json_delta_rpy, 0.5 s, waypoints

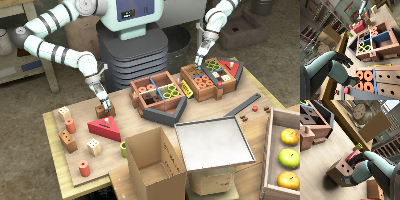R 444 -287 93, 0 0 -100, 99 11 0, 32, tips 13 17 105, 20 61 105, 6 61 105. L 456 160 179, 0 -1 -100, -63 78 0, 39, tips 13 -13 105, 20 -65 105, 5 -65 105. Base. Camera 1480 -457 1107, -68 25 -69, 38 93 -4

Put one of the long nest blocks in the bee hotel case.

{"right": {"position": {"x": -9.1, "y": 72.4, "z": 77.3}, "rotation": {"roll": 0.0, "pitch": 0.0, "yaw": -1.4}, "grip": 0.21, "thumb": {"thumb_x": 0.8, "thumb_y": 10.6, "thumb_z": -1.7}, "index": {"index_x": -0.5, "index_y": -6.7, "index_z": -1.0}, "middle": {"middle_x": 0.0, "middle_y": -5.7, "middle_z": -1.2}}, "left": {"position": {"x": -0.3, "y": 0.3, "z": 0.1}, "grip": 0.48, "thumb": {"thumb_x": -0.3, "thumb_y": 0.5, "thumb_z": 0.0}, "index": {"index_x": 0.0, "index_y": 0.3, "index_z": 0.0}, "middle": {"middle_x": 0.0, "middle_y": -0.1, "middle_z": 0.0}}, "base": {"forward": 0.0, "left": -0.1, "turn_left": 0.0}}
